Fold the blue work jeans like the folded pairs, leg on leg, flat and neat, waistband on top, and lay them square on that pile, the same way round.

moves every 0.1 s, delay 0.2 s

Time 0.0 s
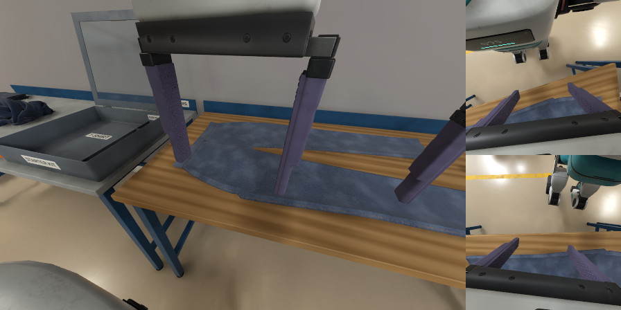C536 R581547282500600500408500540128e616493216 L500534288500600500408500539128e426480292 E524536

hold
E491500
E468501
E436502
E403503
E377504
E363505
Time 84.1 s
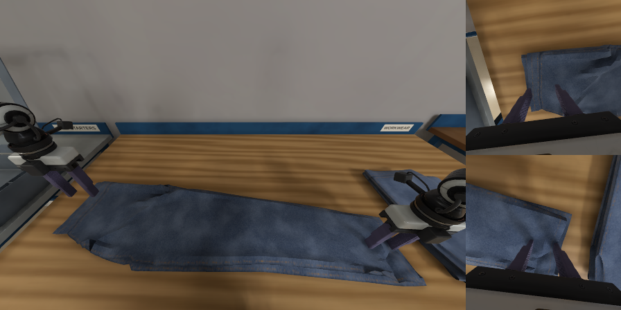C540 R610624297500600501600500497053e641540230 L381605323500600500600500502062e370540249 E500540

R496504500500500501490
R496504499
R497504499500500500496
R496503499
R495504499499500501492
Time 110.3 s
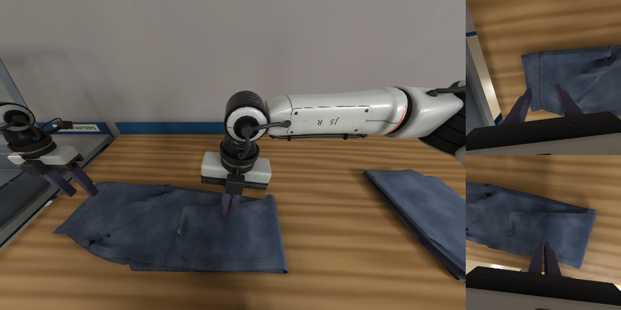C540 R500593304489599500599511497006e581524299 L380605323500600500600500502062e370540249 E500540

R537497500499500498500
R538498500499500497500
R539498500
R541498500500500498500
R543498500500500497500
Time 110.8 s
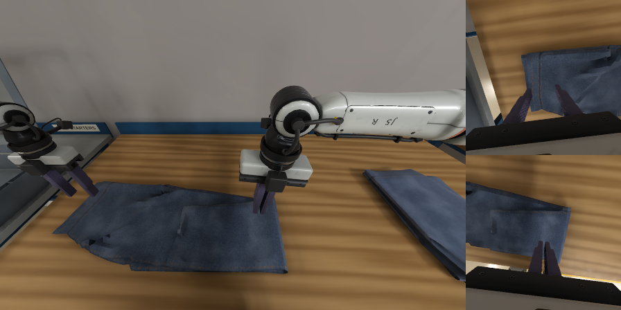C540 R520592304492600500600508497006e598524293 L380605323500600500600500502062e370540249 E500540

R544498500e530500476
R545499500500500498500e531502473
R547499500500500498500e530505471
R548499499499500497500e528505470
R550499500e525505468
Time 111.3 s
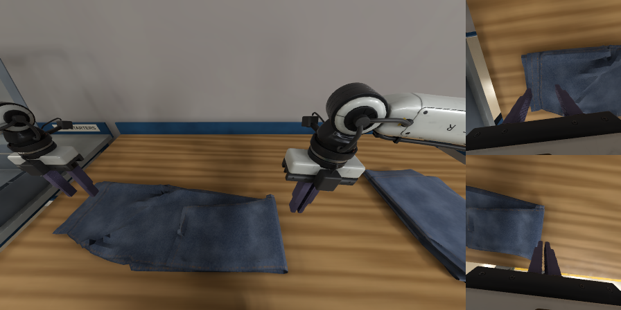C540 R544591305495600500600505497006e616525280 L380605323501600500600499502062e370540249 E500540

R551500500500500497500
R552500500
R549500499500500498500
R531500499
R511500500
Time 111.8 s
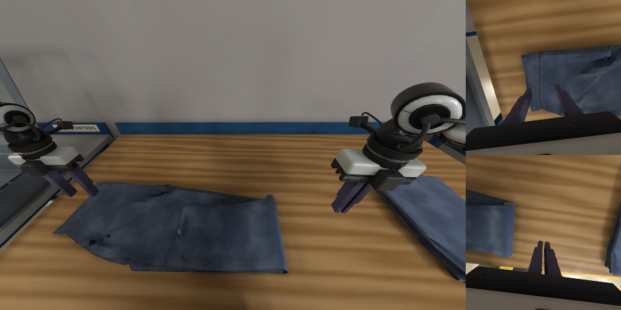C540 R572591305498600500600502497006e631530261 L380605323500600500600500502062e370540249 E500540

hold
hold
hold
hold
L499504500
L499509499500501500500
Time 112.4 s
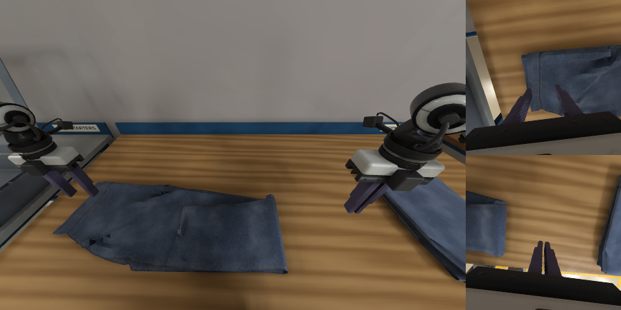C540 R577591305500600500600500497006e634531256 L380605323500600500600500502062e370540249 E500540

L498516499500502500500
L497521499500503500500
L496522498500503500500
L497522498501503500496
L498517499501502500500
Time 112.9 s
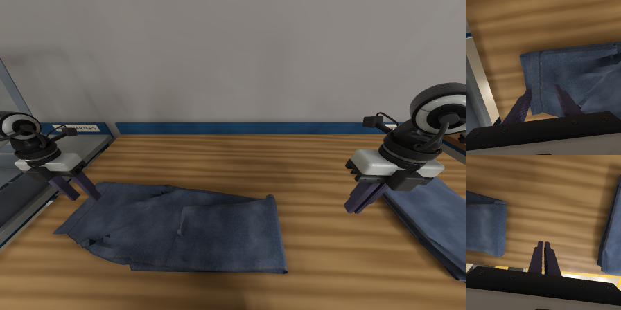C540 R577591305500600500600500497006e634531256 L380612323500600499600500499062e370541249 E500540

L499511499500502500500
L499506500
hold
hold
hold
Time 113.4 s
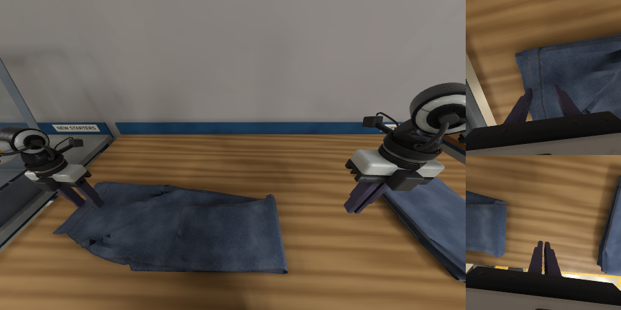C540 R577591305500600500600500497006e634531256 L378620322500600500600500495058e370543248 E500540

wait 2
L500500500
L500502500
L500503500
L500504500
L500504500
L500503500
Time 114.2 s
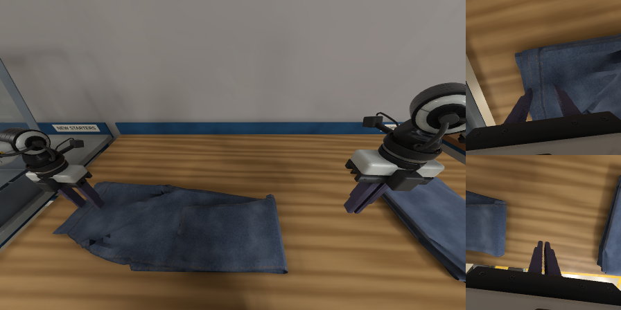C540 R577591305500600500600500497006e634531256 L378620322500600500600500495058e370543248 E500540

L500503500
L500504500
L500504500
L500503500
L500503500
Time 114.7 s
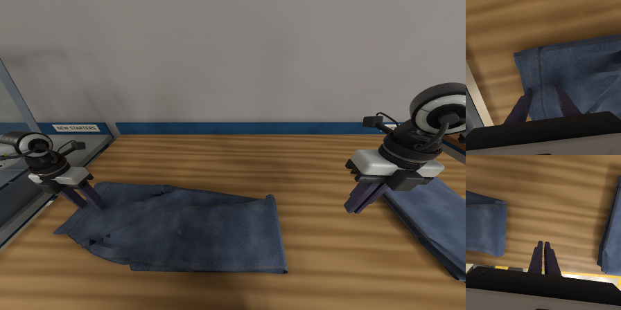C540 R577591305500600500600500497006e634531256 L378622322500600500600500495058e370544249 E500540

L500504500
L500504500
L500504500
L500500500
hold
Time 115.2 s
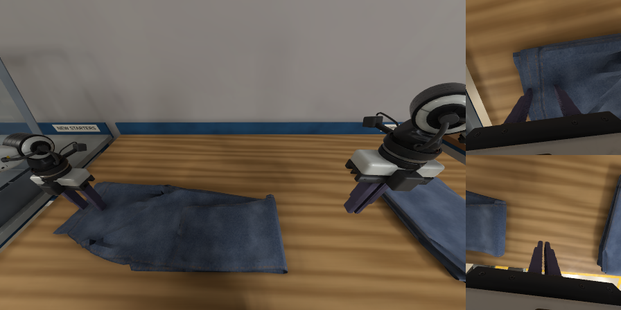C540 R577591305500600500600500497006e634531256 L378624322500600500600500495058e370544249 E500540

L500501500
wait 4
L500502500
hold
L500502500
L500503500
hold
L500503500500500500492
L501504500
L503503499500500500490
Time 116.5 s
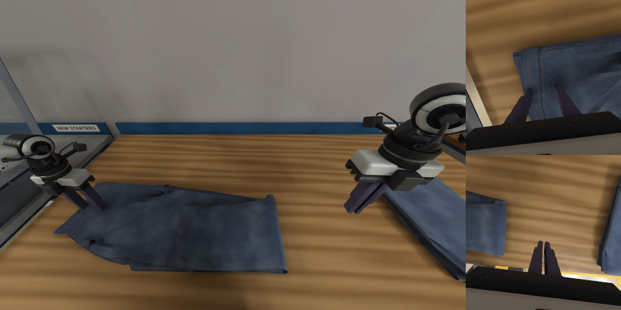C540 R577591305500600500600500497006e634531256 L378624322500600500600500495058e370544249 E500540

L504503499500500499494
L504504499500500499490
L505504499
L505504499499500499495
L505504499
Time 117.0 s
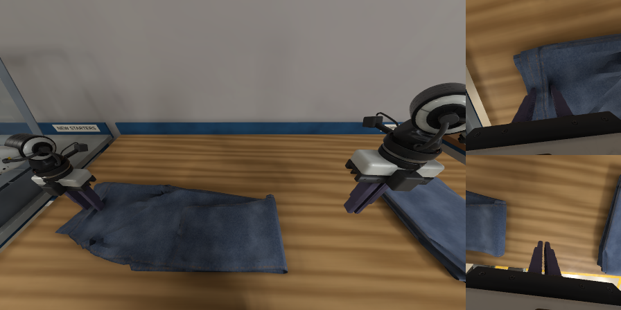C540 R577591305500600500600500497006e634531256 L379624322499600501600501495038e370544249 E500540

L505504499500500499493
L506504499
L505504499499500499494
L505504499
L505504499499500498493
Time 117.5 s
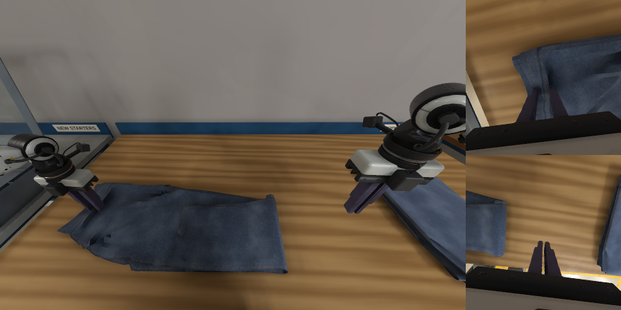C540 R577591305500600500600500497006e634531256 L381624322499600501600501496022e370544249 E500540

L506504499
L505505499500501499494
L506505499
L505504499499500499494
L505505499499500499494
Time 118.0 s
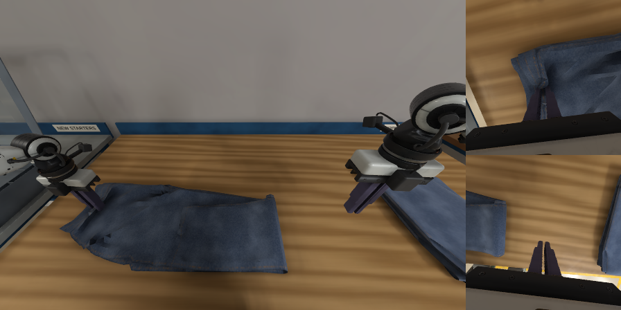C540 R577591305500600500600500497006e634531256 L382624322499600501600501495012e370544249 E500540

L506505499500500499495
L506504499500500499495
L505505499
hold
hold
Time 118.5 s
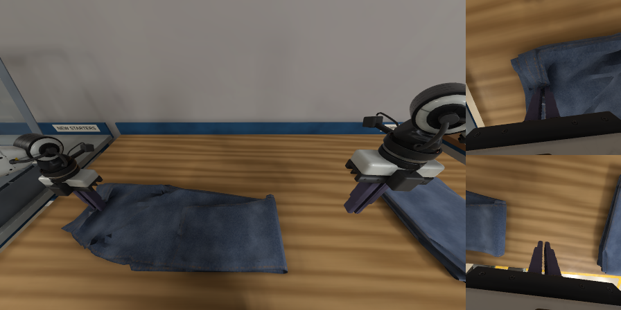C540 R577591305500600500600500497006e634531256 L384624322499600501600501496009e370544249 E500540

L503504499
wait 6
R490500500
R481501500
R475501501 L502505499
R472501501
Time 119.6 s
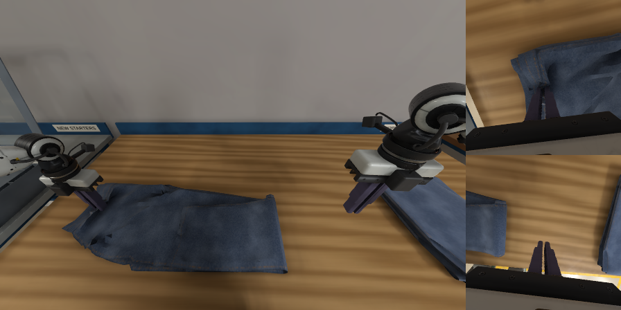C540 R576591305499600500600501497006e633531257 L385624322499600501600501496008e370544250 E500540

R468502500
R465503500
R460503500
R455504501e474492532
R451506501e466492535
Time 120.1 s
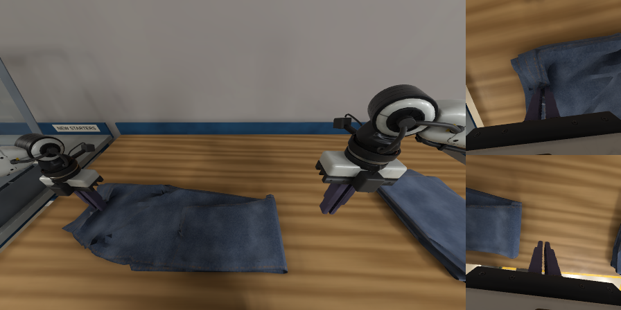C540 R560592305500600500600500497006e626529270 L385624322499600501600501496008e370544250 E500540

R449507500e462495535
R448509500e459498533
R447510501
R450511501
R453513500
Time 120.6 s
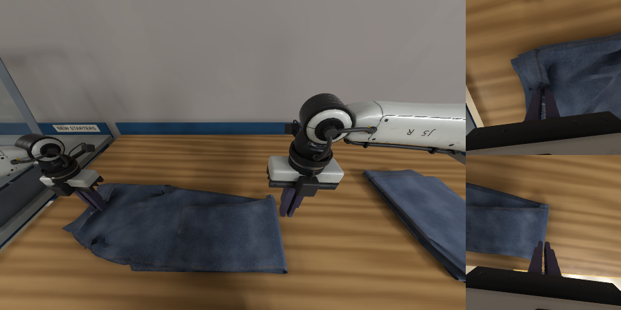C540 R533596304500600500600500497006e606526288 L385624322499600501600501496009e370544250 E500540

R459514500
R465514501
R471515500
R477515500
R484514500
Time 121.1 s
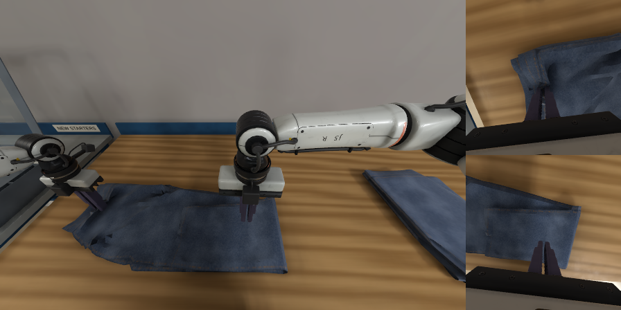C540 R509602304500600500600500497006e583529299 L385624322499600501600501496008e370544250 E500540

R489513501
R492514501
R493515501
R495513501
R496512500
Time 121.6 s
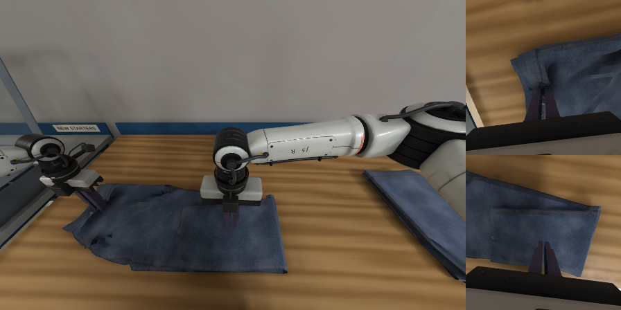C540 R500610303500600500600500497006e575533301 L385624322499600501600501496009e370544250 E500540

R498511500
R499509501
R499508501
R499507500
R499504500
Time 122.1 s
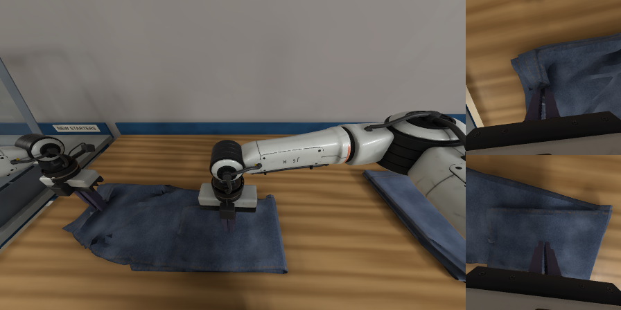C540 R498617304500600500600500497006e573536302 L385624322499600501600501496008e370544249 E500540

hold
hold
R500500500
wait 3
R500501501
R500502501
R500503500
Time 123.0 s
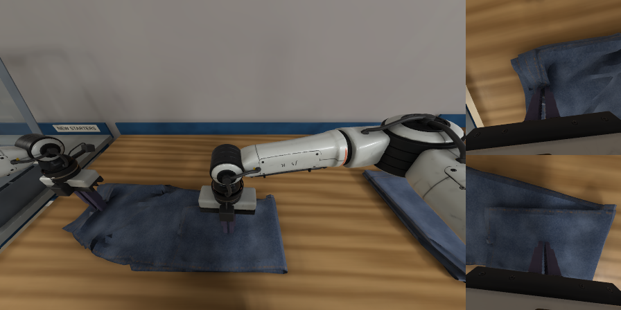C540 R498618303500600500600500497006e572538302 L385624322499600501600501496008e370544249 E500540

R500504500
R500504500
R500504500
R500504500
R499504500
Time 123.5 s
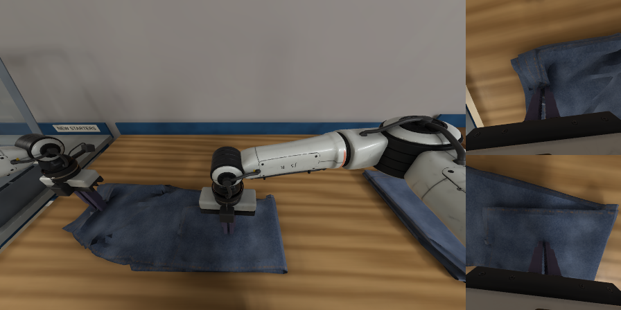C540 R498620303500600500600500497006e572538302 L385624322499600501600501496008e370544249 E500540

R499504500
R500503501
R500503501
R500504500
R500504500
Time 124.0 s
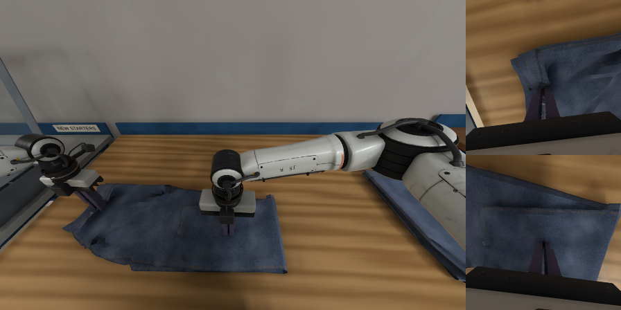C540 R498622303500600500600500497006e572539302 L385624322499600501600501496008e370544249 E500540

R500504500
R500504501
R500505501
R500500500 L500501500500500500500
hold
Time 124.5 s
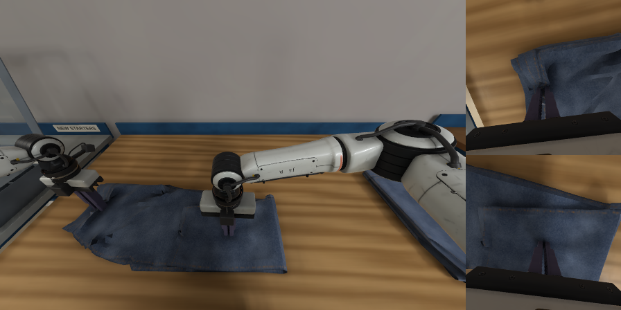C540 R498623304499600500600501497006e572540302 L385624322499600501600501496008e370544250 E500540

hold
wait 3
R504501500
R508501500
R511501500
R512501500
